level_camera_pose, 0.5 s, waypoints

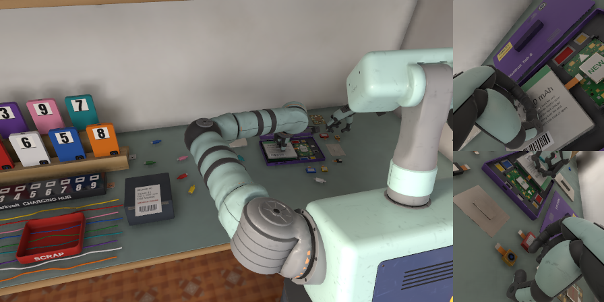R 412 668 928, 0 100 0, -100 0 -9, 16, tips 14 19 91, 14 59 92, 5 37 62. L 191 668 829, 2 100 -7, 22 -7 -97, 0, tips 15 -32 91, 16 -44 92, 6 -38 53. Base. Camera 683, 1 63 77, 100 -1 0
R603667482500600500400500491016t500500500i500500500m500500500 L548667457502600493522493403000t500500500i500500500m500500500 B500500500

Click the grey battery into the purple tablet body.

L548669457502600492521492403000t501493496i501506496
